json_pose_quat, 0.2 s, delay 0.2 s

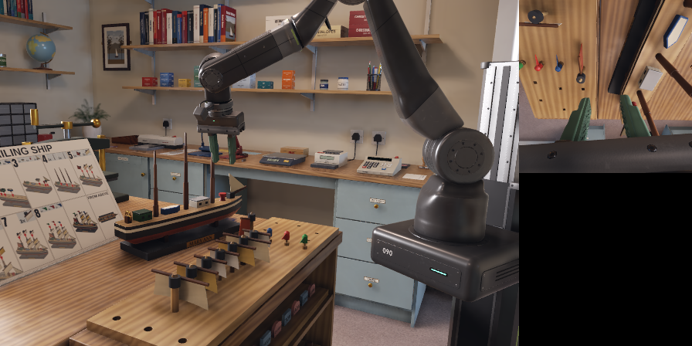R 394 -433 240, -19 -16 -97, 61 -80 1, 36. Base. Camera 927 534 403, -55 -82 -18, -83 55 3
{"arm": {"position": [0.394, -0.433, 0.240], "rotation": [0.044, 0.940, 0.317, -0.118], "gripper": 0.036}, "base": [0.000, 0.000, 0.000]}

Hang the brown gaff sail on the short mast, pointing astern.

{"arm": {"position": [0.334, -0.408, 0.173], "rotation": [0.078, 0.898, 0.396, -0.174]}}
